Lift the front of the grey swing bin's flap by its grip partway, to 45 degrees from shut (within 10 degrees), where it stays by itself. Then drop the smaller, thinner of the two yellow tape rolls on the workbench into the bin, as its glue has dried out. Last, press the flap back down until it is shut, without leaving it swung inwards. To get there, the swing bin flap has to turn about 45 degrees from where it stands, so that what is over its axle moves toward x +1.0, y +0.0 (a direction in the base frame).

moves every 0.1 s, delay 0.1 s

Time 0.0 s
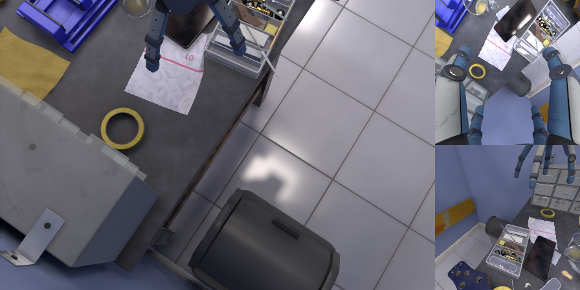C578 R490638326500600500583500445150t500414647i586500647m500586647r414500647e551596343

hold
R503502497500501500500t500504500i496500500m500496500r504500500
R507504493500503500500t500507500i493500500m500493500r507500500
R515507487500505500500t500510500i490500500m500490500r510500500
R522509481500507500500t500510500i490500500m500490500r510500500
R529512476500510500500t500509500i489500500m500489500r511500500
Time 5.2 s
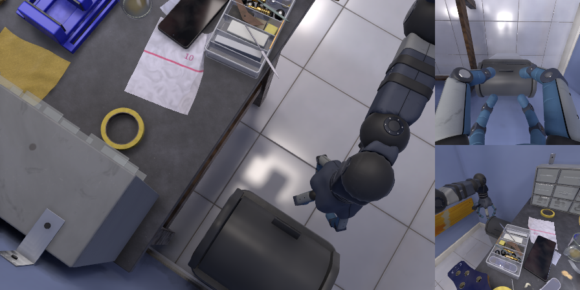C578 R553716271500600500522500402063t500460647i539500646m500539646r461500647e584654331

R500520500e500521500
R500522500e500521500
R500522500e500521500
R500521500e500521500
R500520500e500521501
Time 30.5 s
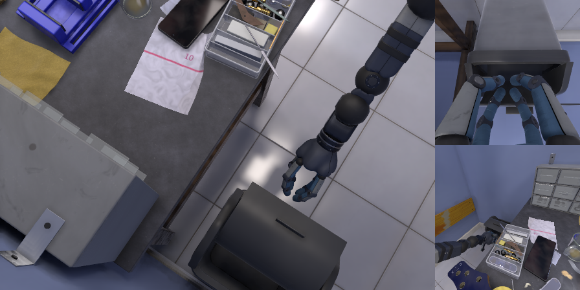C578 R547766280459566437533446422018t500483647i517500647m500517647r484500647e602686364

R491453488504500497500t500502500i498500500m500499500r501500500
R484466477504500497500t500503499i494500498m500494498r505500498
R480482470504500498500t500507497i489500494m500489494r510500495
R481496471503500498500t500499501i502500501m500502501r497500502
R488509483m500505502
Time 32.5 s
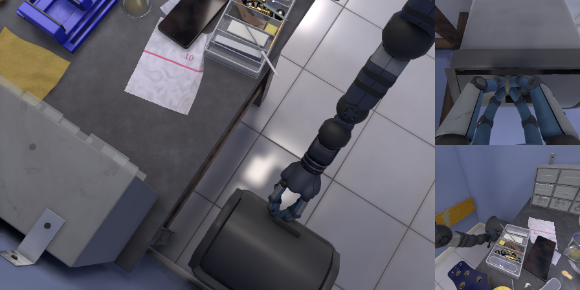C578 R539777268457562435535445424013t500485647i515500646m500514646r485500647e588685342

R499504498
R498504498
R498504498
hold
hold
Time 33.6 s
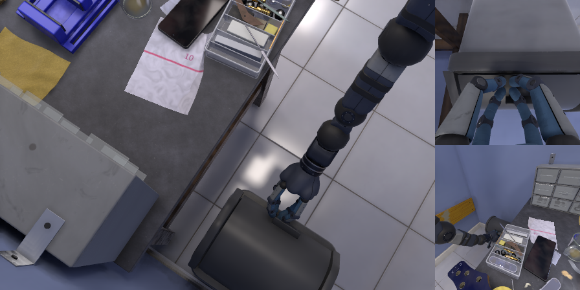C578 R538779268457562435535445424013t500485647i515500646m500515647r485500647e585684339

R516484523501500499500m499500500
R517475524502500498500t500497500i503500500m500502500r497500500
R512464519504500497500t500494500i506500500m501506500r494500500
R508456513506500496500t500491500i509500500m501509500r491500500
R507455510506500496500t500489500i511500500m500511500r489500500
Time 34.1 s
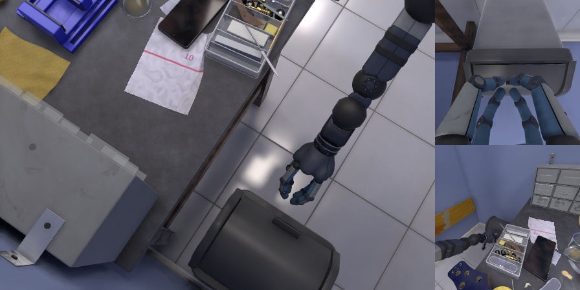C578 R545766279460568438532448421020t500481647i518500646m500518647r482500646e600686362

R507461509505500497500t500489500i512500500m500512500r488500500
R505472507504500498500t500488500i513500500m500512500r487500500
R502482504t500489500i513500500m500513500r487500500
R500491501501500499500t500490500i511500500m500511500r489500500
R500498500
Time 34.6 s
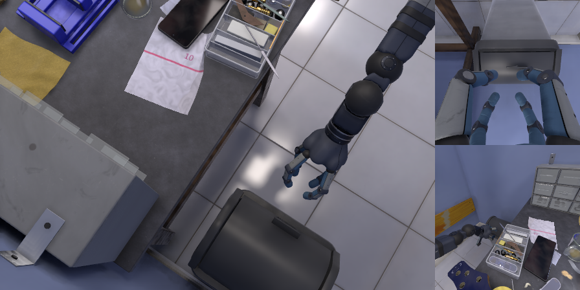C578 R548750283463574444530452417054t500464647i535500646m500535647r465500646e607685372

hold
hold
hold
hold
hold
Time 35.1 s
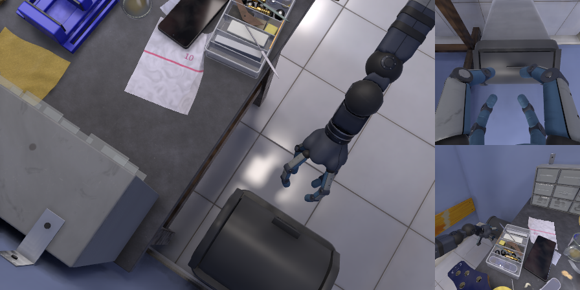C578 R548750283463574444530452417064t500460647i540500646m500540647r460500646e607685372

hold
hold
hold
hold
hold
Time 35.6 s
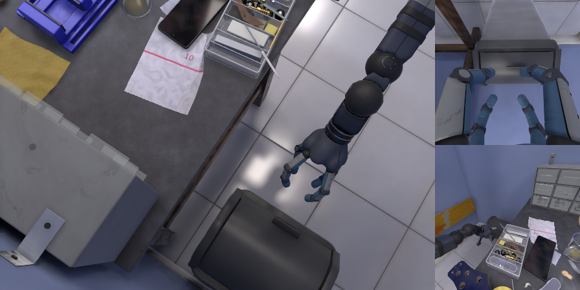C578 R548750283463574444530452417064t500460647i540500646m500540647r460500646e607685372

done
